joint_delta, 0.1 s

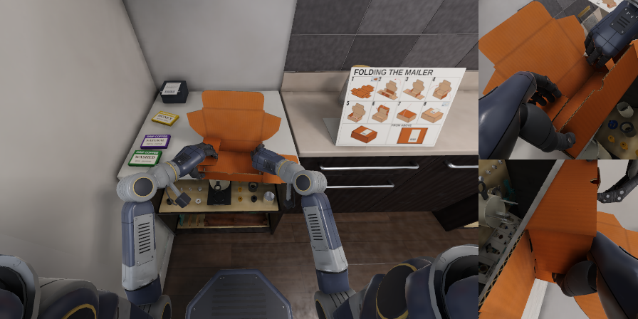R joints 40 6 -46 107 40 -50 -102, 539 -94 42, 87 -7 -49, 12 99 8, 0, tips 13 46 121, 21 57 126, 2 58 127, -11 41 118, -28 50 109. L joints -3 3 9 119 42 -68 -38, 472 98 76, 41 -31 -86, -69 51 -51, 61, tips 15 -9 124, 21 -85 125, 4 -85 125, -13 -86 121, -28 -88 109. Torso joints 468. Base. Camera 104 0 554, 63 -1 -77, -2 -100 0

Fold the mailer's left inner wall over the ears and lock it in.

R482528502480471478585500t506527483i498476488m503484492r498506503l500501500 L466535470518355465627498t500498500i500500500m499500500r500501500l500500500 T499 B500500500
